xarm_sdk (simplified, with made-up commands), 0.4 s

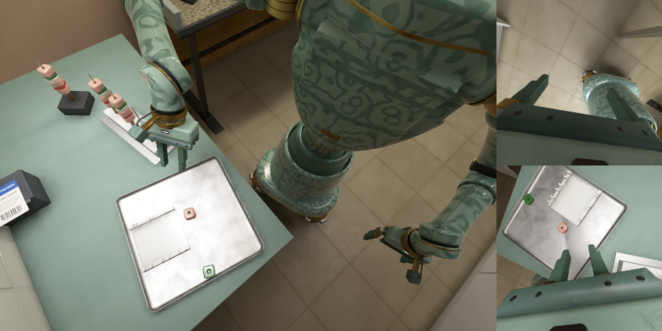R 494 -288 892, 40 13 -91, 31 -95 0, 35. L 305 323 674, 0 0 -100, 0 -100 0, 110. Base. Camera 606 -28 1413, -37 -19 -91, -54 84 5
right.set_servo_cartesian([494.5, -287.7, 892.2, 179.9, -25.1, 18.1])
right.set_gripper_position(268)
left.set_servo_cartesian([305.1, 322.6, 673.9, -179.9, 0.0, 0.0])
left.set_gripper_position(850)
base.move(0.0, 0.0, 0.0)

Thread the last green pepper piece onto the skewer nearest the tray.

right.set_servo_cartesian([552.2, -210.8, 862.5, 180.0, -25.5, 30.5])
left.set_servo_cartesian([304.9, 322.7, 673.6, -180.0, 0.0, 0.0])
base.move(0.1, 0.0, 0.0)
